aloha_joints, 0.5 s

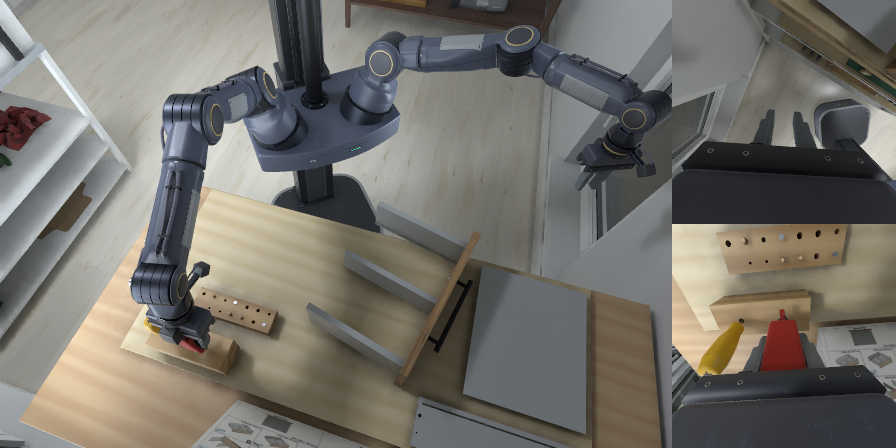R joints 14 50 -18 45 -6 69 14, 616 -486 165, 12 -10 -99, 62 79 0, 42. L joints 40 58 63 33 -69 96 -28, 598 500 198, 6 -3 -100, -26 -97 1, 26. Torso joints 560. Base. Camera 923 -269 988, -48 17 -86, 35 94 -2
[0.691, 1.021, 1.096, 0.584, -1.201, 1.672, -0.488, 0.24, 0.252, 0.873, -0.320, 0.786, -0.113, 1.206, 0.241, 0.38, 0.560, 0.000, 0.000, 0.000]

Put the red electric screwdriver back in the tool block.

[0.690, 1.021, 1.096, 0.583, -1.201, 1.673, -0.488, 0.24, 0.253, 0.874, -0.320, 0.788, -0.113, 1.203, 0.241, 0.59, 0.560, 0.000, 0.000, 0.000]
